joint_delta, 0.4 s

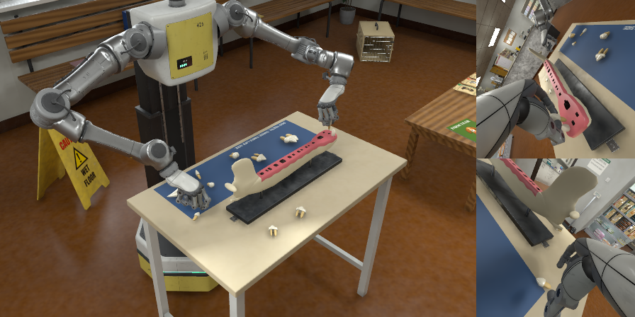R joints 28 79 -72 121 11 -32 69, 511 -332 52, 4 2 -100, 93 37 5, 30, tips 14 19 122, 16 83 123, 7 47 80, -11 43 71. L joints 29 54 -23 113 81 -70 -53, 613 265 170, 33 0 -94, -1 100 -1, 1, tips 18 -39 123, 19 -64 123, 7 -48 68, -11 -47 60. Torso joints 806. Base. Camera 1480 -1030 1064, -60 56 -57, 69 73 -1

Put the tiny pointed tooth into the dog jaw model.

R520480477491529481477499t500500500i500500500m500500500r500500500 L489495494497485512487499t500492497i501508496m500500500r500500500
